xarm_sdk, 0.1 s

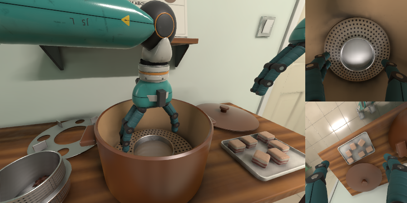R 369 -393 200, 0 0 -100, 43 90 0, 126, tips 0 -75 146, 12 74 147, -12 74 147. L 446 -83 81, 8 1 -100, 20 -98 1, 125, tips 0 71 146, 12 -70 147, -12 -70 147. Base. Head -14 22. Camera 198 -23 275, 90 -23 -37, -24 -97 0
right.set_servo_cartesian([369.2, -393.4, 199.9, -179.9, -0.2, 154.3])
right.set_gripper_position(850)
right.move_thumb(0.0, -74.9, 145.6)
right.move_index(11.5, 73.7, 146.7)
right.move_middle(-11.5, 73.7, 146.7)
left.set_servo_cartesian([446.4, -82.6, 80.7, 179.6, -4.4, 11.6])
left.set_gripper_position(840)
left.move_thumb(0.0, 71.3, 145.6)
left.move_index(11.5, -70.4, 146.8)
left.move_middle(-11.5, -70.4, 146.8)
base.move(0.0, 0.0, 0.0)
head.move(-14.1, 21.9)

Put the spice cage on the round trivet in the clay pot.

right.set_servo_cartesian([368.9, -393.2, 199.8, -179.8, -0.2, 154.3])
right.move_index(11.5, 73.6, 146.8)
right.move_middle(-11.5, 73.6, 146.8)
left.set_servo_cartesian([444.2, -66.6, 141.1, 179.5, -3.1, 11.6])
left.set_gripper_position(843)
left.move_thumb(0.0, 71.3, 145.5)
left.move_index(11.5, -71.4, 146.8)
left.move_middle(-11.5, -71.5, 146.8)
base.move(-0.1, -0.1, 0.0)
head.move(-14.0, 21.9)
